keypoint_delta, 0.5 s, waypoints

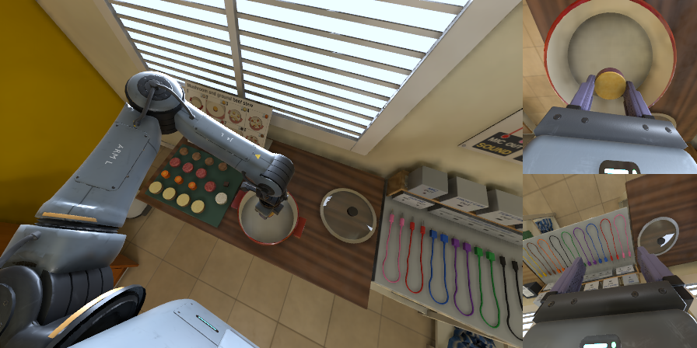R 552 361 -75, 0 100 0, -88 0 48, 94. L 27 651 168, 0 100 0, 63 0 78, 52. Base. Head 29 64. Camera 1557, 0 90 44, 100 0 0

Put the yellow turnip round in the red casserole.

R500500500 L500539500497500495503500503 B500500500
